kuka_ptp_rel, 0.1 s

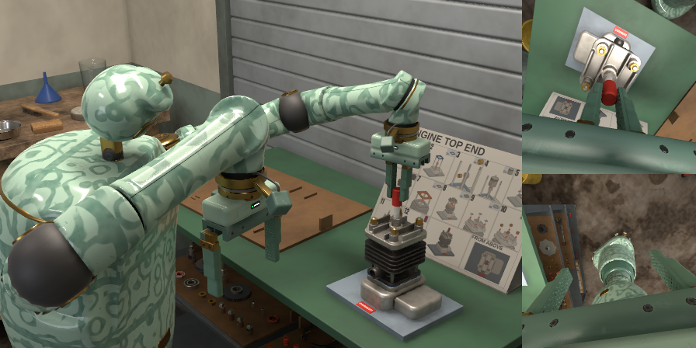R joints 144 49 -99 108 -103 133 -142, 400 -231 345, 0 0 -100, -44 -90 0, 110. L joints 116 36 -86 70 149 -135 -32, 581 268 261, 0 -1 -100, -89 46 0, 20. Torso joints 279. Base. Camera 647 -1035 833, -24 89 -38, 97 25 -3

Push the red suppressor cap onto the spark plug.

L: PTP_REL {A1 -0.30, A2 0.18, A3 0.10, A4 0.35, A5 -0.36, A6 0.30, A7 -0.08}
L: GRIP(12.8)
